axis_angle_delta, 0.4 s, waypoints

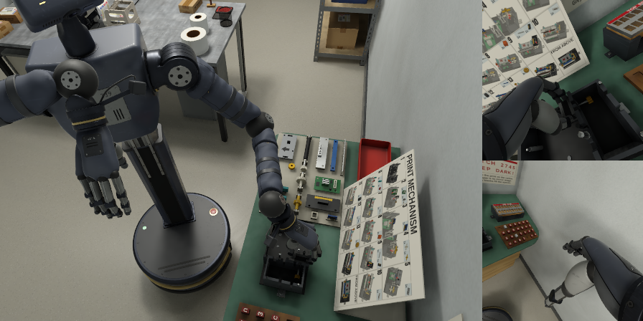R 435 73 476, 0 0 -100, 100 0 0, 96, tips 15 -12 123, 21 106 124, 4 106 125, -13 107 122, -28 104 102. L 515 456 53, 15 -11 -98, -47 -88 3, 29, tips 16 -24 124, 24 -68 125, 7 -69 125, -10 -43 56, -22 -42 51. Base. Camera 861 269 1020, -61 7 -79, 22 97 -8

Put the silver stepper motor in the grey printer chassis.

right position: 0.0 0.0 0.0; thumb: 0.0 0.0 0.0
left position: -0.1 -0.1 -0.8; gripper: 1.4; thumb: 0.3 -2.7 -0.9; index: -0.2 1.4 -0.4; middle: -0.1 1.2 -0.5; ring: 0.0 0.1 0.0; little: 0.1 0.1 0.1
base: 0.0 0.0 0.0
